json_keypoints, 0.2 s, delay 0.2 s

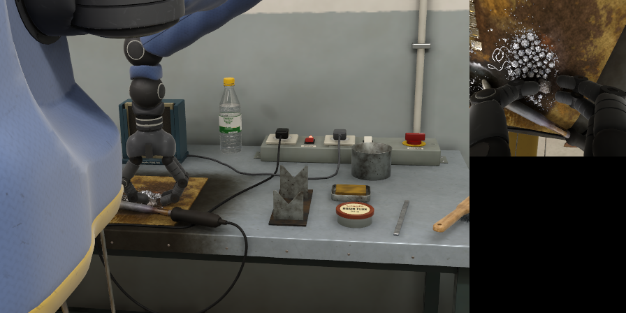R 703 -53 7, 0 0 -100, 18 -98 1, 27, tips 0 -26 159, 15 24 160, -15 24 160. Camera -696 -507 555, 94 18 -29, 18 -98 -3
{"arm": {"points": [702.1, -52.5, 127.0, 698.3, -29.8, 6.9, 706.8, -76.3, 7.2], "thumb": [0.0, -25.8, 158.8], "index": [15.2, 23.9, 159.8], "middle": [-15.2, 24.0, 160.0]}}

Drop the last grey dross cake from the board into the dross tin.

{"arm": {"points": [701.8, -53.1, 121.8, 698.3, -32.9, 1.7, 706.0, -74.7, 2.0], "thumb": [0.0, -21.9, 158.4], "index": [15.2, 19.4, 160.0], "middle": [-15.2, 19.0, 159.8]}}
